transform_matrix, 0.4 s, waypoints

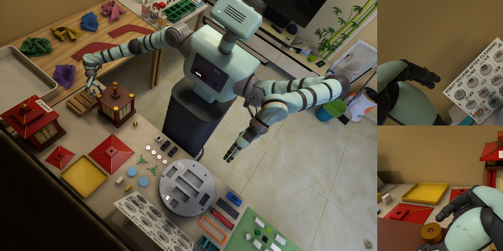R 358 -476 190, -3 82 -58, 100 4 1, 24, tips 13 14 104, 13 64 105, 5 37 62. L 367 292 640, 1 0 -100, -100 -1 -1, 81, tips 13 10 103, 18 -89 104, 3 -90 105. Base. Camera 816 235 1320, -51 -15 -85, -59 77 22
right matrix: -0.026 0.999 -0.027 0.358 0.574 0.037 0.818 -0.476 0.818 0.006 -0.575 0.190; gripper: 0.024; thumb: 0.013 0.014 0.104; index: 0.013 0.064 0.105; middle: 0.005 0.037 0.062
left matrix: 0.006 -1.000 0.005 0.367 -1.000 -0.006 -0.001 0.292 0.001 -0.005 -1.000 0.640; gripper: 0.081; thumb: 0.013 0.010 0.103; index: 0.018 -0.089 0.104; middle: 0.003 -0.090 0.105
base: 0.000 0.000 0.000

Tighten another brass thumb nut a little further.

right matrix: -0.026 0.999 -0.032 0.357 0.577 0.041 0.815 -0.474 0.816 0.003 -0.578 0.190; gripper: 0.019; thumb: 0.012 0.019 0.104; index: 0.013 0.059 0.105; middle: 0.005 0.036 0.062
left matrix: 0.000 -1.000 -0.002 0.364 -1.000 0.000 -0.001 0.292 0.001 0.002 -1.000 0.640
